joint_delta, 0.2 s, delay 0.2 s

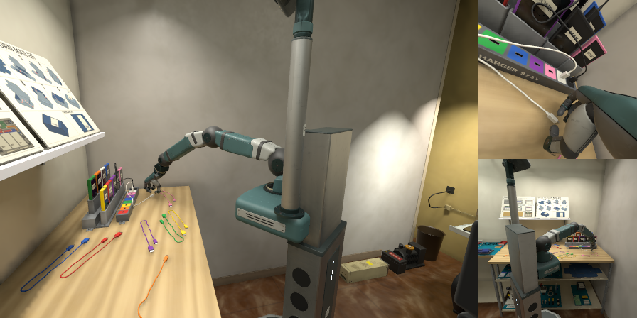R joints -6 72 49 25 -14, 817 89 23, -1 -15 -99, 95 30 -5, 12, tips 17 28 106, 18 66 108, 6 43 74. Torso joints 650. Base. Camera -344 781 501, 61 -77 -20, -78 -62 3

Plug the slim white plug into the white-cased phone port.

R497567382550503493t500505500i500495500m500500500 B500500500
